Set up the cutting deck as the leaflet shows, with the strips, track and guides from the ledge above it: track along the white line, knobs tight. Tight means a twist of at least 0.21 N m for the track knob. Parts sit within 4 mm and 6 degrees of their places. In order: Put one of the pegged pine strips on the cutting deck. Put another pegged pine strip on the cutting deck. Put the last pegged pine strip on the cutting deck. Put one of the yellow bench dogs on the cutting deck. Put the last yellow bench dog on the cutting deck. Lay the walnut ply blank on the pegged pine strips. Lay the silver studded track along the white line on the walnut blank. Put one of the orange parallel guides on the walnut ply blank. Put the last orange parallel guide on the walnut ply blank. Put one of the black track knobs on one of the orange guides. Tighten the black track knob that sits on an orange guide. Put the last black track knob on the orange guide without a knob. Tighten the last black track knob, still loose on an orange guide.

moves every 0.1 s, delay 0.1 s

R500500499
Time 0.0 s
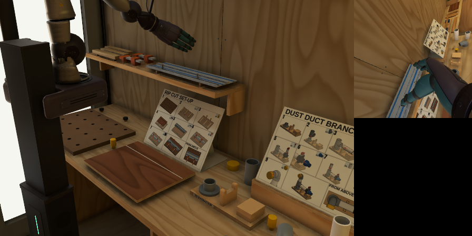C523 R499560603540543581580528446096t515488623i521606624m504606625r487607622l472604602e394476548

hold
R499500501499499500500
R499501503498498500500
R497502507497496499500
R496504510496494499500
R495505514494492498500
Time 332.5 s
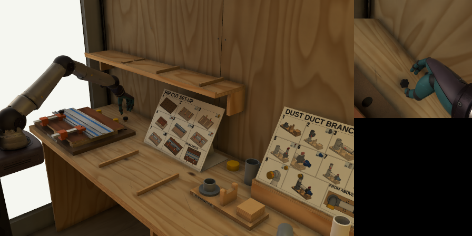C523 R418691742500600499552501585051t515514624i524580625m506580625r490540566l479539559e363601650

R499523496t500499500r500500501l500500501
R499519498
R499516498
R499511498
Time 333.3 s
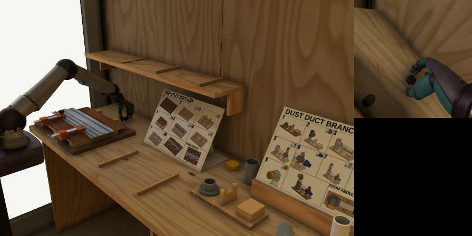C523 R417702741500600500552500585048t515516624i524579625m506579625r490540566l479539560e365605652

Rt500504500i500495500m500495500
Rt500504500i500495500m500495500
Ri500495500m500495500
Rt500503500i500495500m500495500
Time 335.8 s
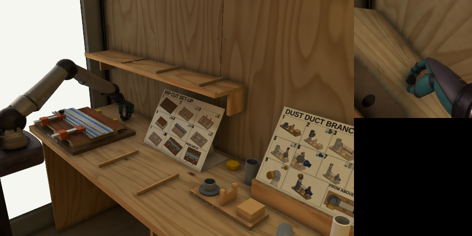C523 R417702741500600500552500585024t515526624i524565625m507565625r490542556l478541551e365605652

hold
R500487499
R500476498
R497465494
R493462487
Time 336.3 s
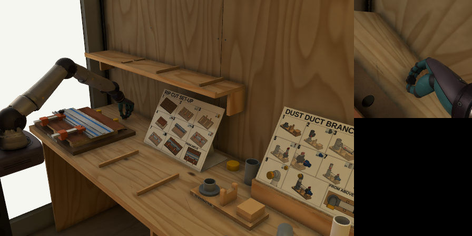C523 R417698742500600500552500585024t515526624i524565625m507565625r490543556l478541551e364603651

R484463473
R476466458
R469469447
R466471441
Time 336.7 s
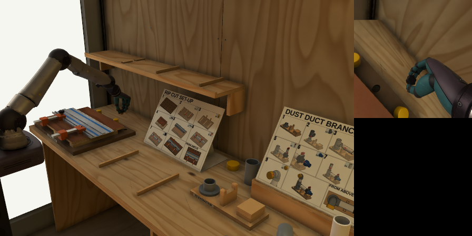C523 R412687733500600500552500585024t515526624i524565625m507565625r490543556l478541551e361592645

R465472440
R466473439
R469472438499501500500
R475472437499502500500
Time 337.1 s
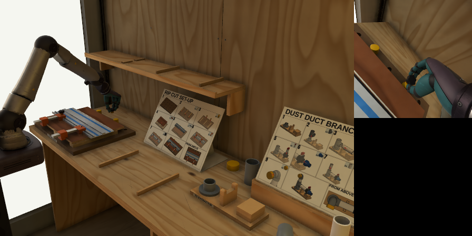C523 R401678715500600501552499585024t515526624i524565625m507565625r490543556l478541551e353575632

R485471435499505500500
R496471434499507501500
R508470434500510501500
R517470434500512501500
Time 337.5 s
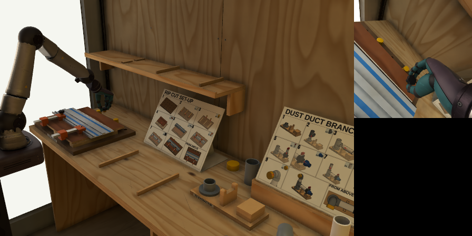C523 R397668693500600500558500582024t515526624i524565625m507565625r490543556l478541551e342562612

R523471435499513500500
R526471436499514500500
R527472437499514500500
R525473440500513500500
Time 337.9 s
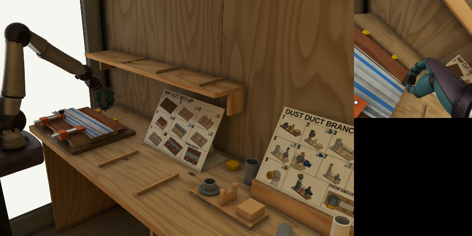C523 R403660675500600500568500573024t515526624i524565625m507565625r490543556l478541551e337558602

R518480455500510500500
R510488474
hold
hold
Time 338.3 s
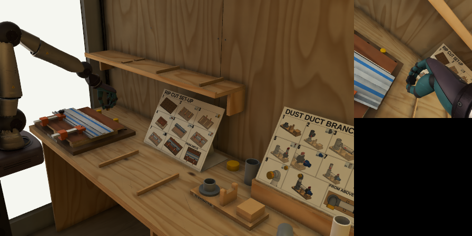C523 R408654662500600501575500566024t515526624i524565625m507565625r490543556l478541551e332556594

hold
hold
hold
B500493500
B500481500
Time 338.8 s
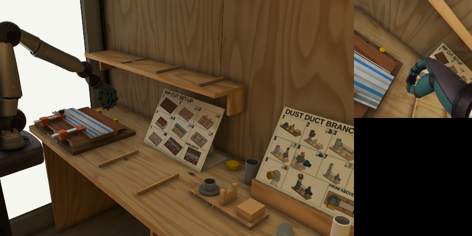C523 R408654662500600500575500566024t515526624i524565625m507565625r490543556l478541551e332556594

B501466500
B501454500
B501444501
B500438501
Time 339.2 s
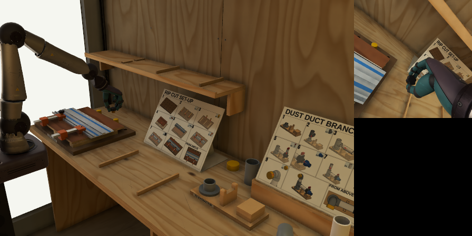C523 R421654648500600500575500566024t515526624i524565625m507565625r490543556l478541551e344556580

B501435501
B501435500
B501439500
B500446500
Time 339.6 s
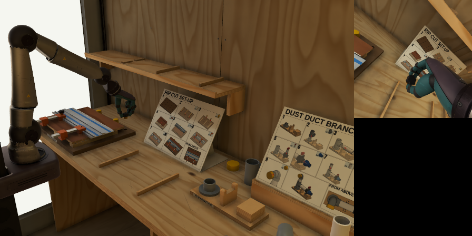C523 R436654631500600500575500566024t515526624i524565625m507565625r490543556l478541551e357556565

B500456501
R498499500 B500468501
B500482500
hold
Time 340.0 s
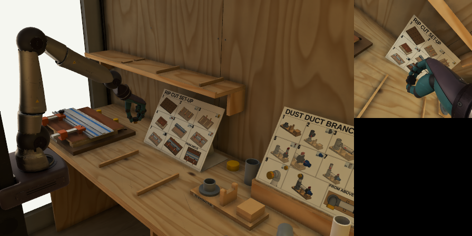C523 R448654618500600500575500566024t515526624i524565625m507565625r490543556l478541551e371556550

hold
hold
hold
hold
